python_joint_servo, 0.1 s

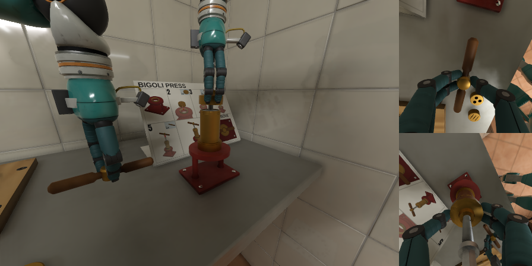R joints 113 38 -68 78 97 -99 -119, 531 -26 219, -2 0 -100, -100 -8 2, 51, tips 0 -33 145, 12 35 146, -12 34 146. L joints 101 67 -80 125 -90 80 -57, 402 156 99, 1 0 -100, -72 -69 0, 14, tips 0 16 145, 12 -14 146, -12 -18 146. Torso joints 429. Base. Head 0 17. Camera 196 0 228, 96 0 -30, 0 -100 0
right.servo_j([1.977, 0.669, -1.193, 1.367, 1.694, -1.728, -2.078])
right.gripper.move(0.051)
right.move_thumb(0.000, -0.033, 0.145)
right.move_index(0.012, 0.035, 0.146)
right.move_middle(-0.012, 0.034, 0.146)
left.servo_j([1.764, 1.173, -1.398, 2.174, -1.569, 1.395, -0.988])
left.gripper.move(0.014)
left.move_thumb(0.000, 0.016, 0.145)
left.move_index(0.012, -0.014, 0.146)
left.move_middle(-0.012, -0.018, 0.146)
torso.move(0.429)
base.move(0.000, 0.000, 0.000)
head.move(0.000, 0.301)

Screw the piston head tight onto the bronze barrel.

right.servo_j([1.957, 0.667, -1.198, 1.378, 1.681, -1.712, -2.073])
right.gripper.move(0.036)
right.move_thumb(0.000, -0.001, 0.133)
right.move_index(0.012, 0.009, 0.140)
right.move_middle(-0.012, 0.008, 0.140)
left.servo_j([1.764, 1.174, -1.398, 2.175, -1.569, 1.395, -0.987])
left.gripper.move(0.000)
left.move_thumb(0.000, 0.006, 0.141)
left.move_index(0.012, -0.009, 0.145)
left.move_middle(-0.012, -0.007, 0.142)
head.move(0.001, 0.301)
